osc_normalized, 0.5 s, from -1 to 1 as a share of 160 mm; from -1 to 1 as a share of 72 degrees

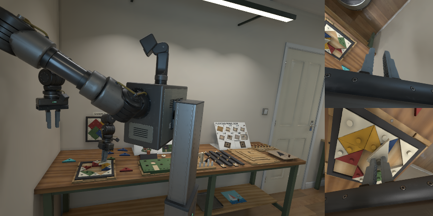R 484 -92 887, 2 14 -99, -99 14 0, 10. L 420 300 1219, 0 0 -100, 29 96 0, 19. Base. Camera -300 767 1434, 39 -91 -14, -91 -41 8

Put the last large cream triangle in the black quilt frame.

[0.723, 0.113, -0.063, -0.004, 0.001, 0.185, 1.00, 0.000, 0.000, 0.000, 0.000, 0.000, 0.000, 0.65, 0.000, 0.000, 0.000]
